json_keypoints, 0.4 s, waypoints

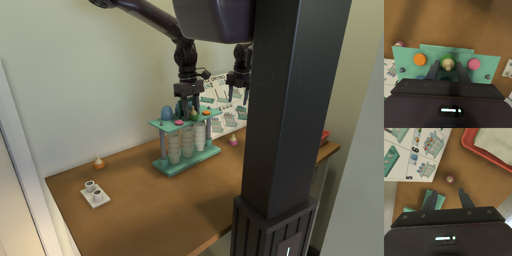R 389 -292 210, 13 -3 -99, -76 -64 -9, 53. L 352 -42 214, -13 -3 -99, -23 97 0, 42. Base. Camera -421 394 556, 79 -45 -41, -50 -87 -1
{"right": {"points": [372.7, -289.0, 329.3, 416.8, -268.7, 213.6, 360.8, -315.8, 207.3]}, "left": {"points": [368.1, -38.6, 333.1, 345.0, -11.8, 214.3, 359.0, -72.1, 214.1]}, "base": [0.0, 0.0, 0.000]}

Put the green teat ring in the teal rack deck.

{"right": {"points": [372.8, -289.1, 329.2, 416.9, -268.9, 213.4, 360.9, -316.0, 207.1]}, "left": {"points": [367.5, -38.6, 330.0, 345.6, -17.0, 211.2, 357.3, -67.0, 211.1]}, "base": [-0.2, 0.2, 0.000]}
